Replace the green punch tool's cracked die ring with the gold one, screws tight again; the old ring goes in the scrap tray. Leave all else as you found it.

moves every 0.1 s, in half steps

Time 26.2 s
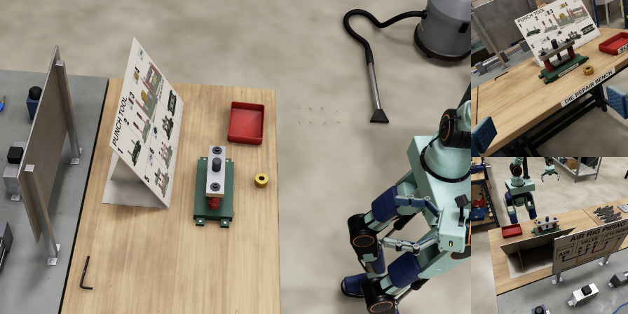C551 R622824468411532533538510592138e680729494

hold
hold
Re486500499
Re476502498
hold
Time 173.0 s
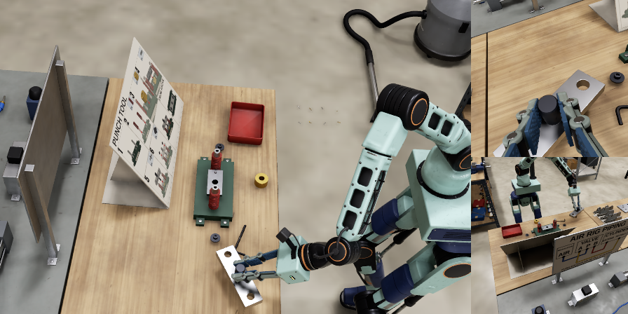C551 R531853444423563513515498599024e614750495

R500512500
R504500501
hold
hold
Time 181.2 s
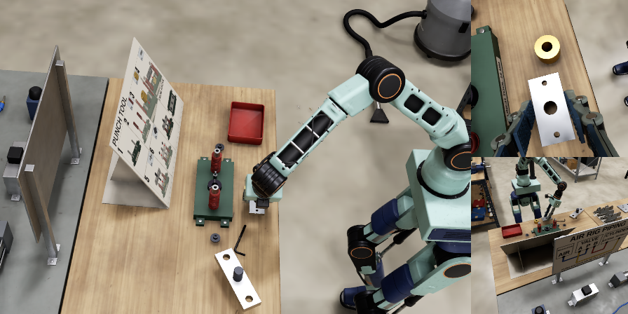C551 R545865510501590543600500498044e606753520

R513506490500502500500
R504502497
hold
hold
R502512500500498500500
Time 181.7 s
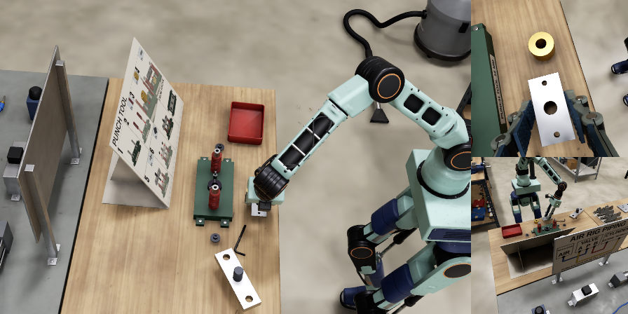C551 R546866509501590543600500497044e605753520

R502526498
R500526498500498500500
R500518500
R502508500
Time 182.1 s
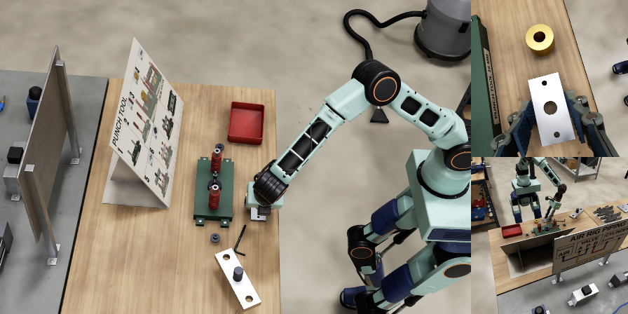C551 R546871509501590543600500498044e604755520

hold
hold
R500502500500500500516
hold
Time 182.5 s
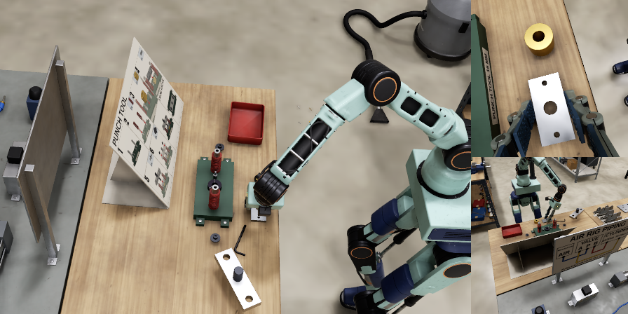C551 R546871509501590543600500498046e604756519

hold
hold
hold
hold
R500478500
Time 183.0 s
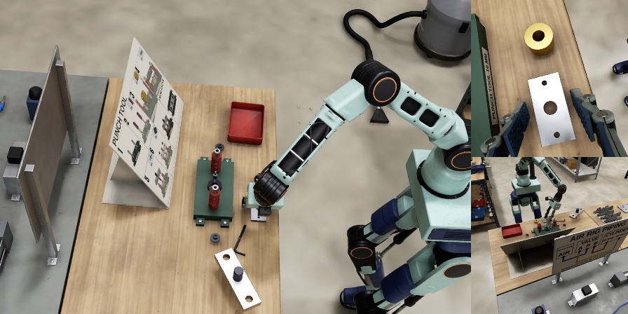C551 R546872509501590543600500498060e603756519

R498454500500500500496
R484434511
R466432526
R446438539
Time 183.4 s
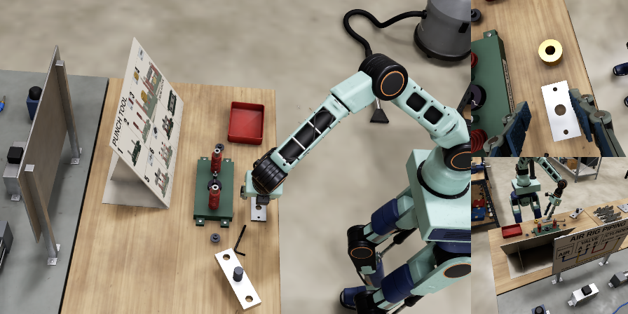C551 R543859511500590543600500498056e607751521

R431452548
R420468543
R416486534
R420502519
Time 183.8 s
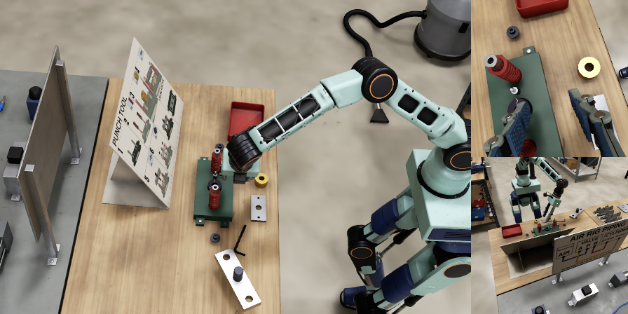C551 R526851521501590543600500498056e602758523

R432514507
R449516500500498502500
R465512500
R482506499
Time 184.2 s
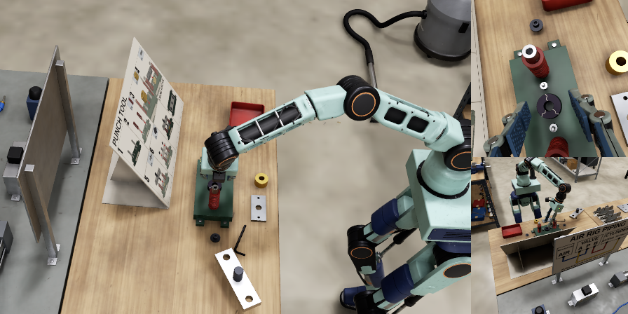C551 R515854522501591542600499498056e595770520

hold
R498500500
hold
R500504500
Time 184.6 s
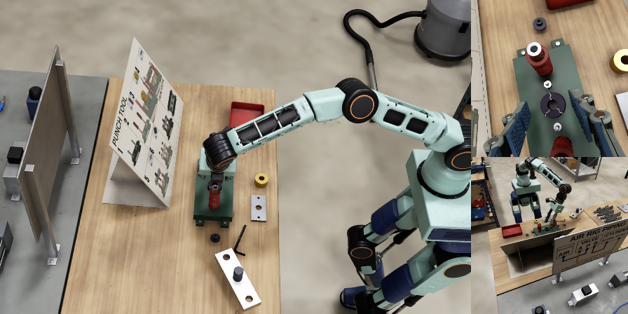C551 R514854522501590543600500498056e594771519

R500520502
R499536504500502500500e493518509
R499540504
R499534504
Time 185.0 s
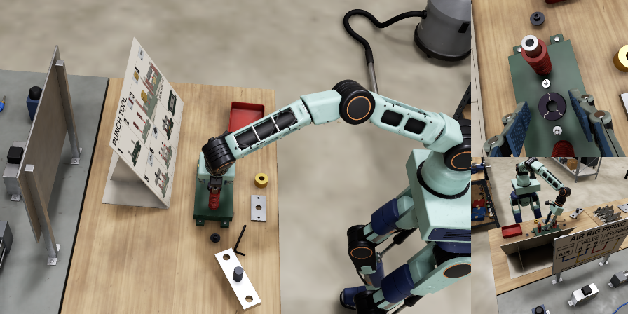C551 R514860522501590543600500497056e593774520

R500526500
R502522500
R500512500
hold
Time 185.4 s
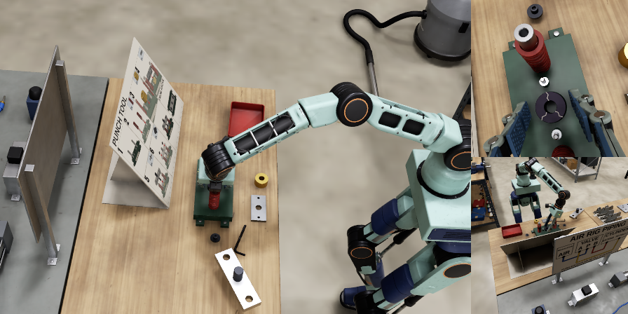C551 R514865523501590543600500498056e592775520

hold
R500500498500500500460
R500500500500500500460
R500500500500500500460
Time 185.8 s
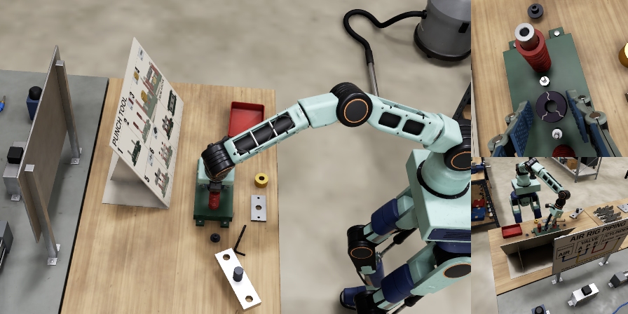C551 R514865522501590543600500498043e592776520

R500500500500500500460
R498500500500500500490
R500500500500500500490
R500500500500500502490
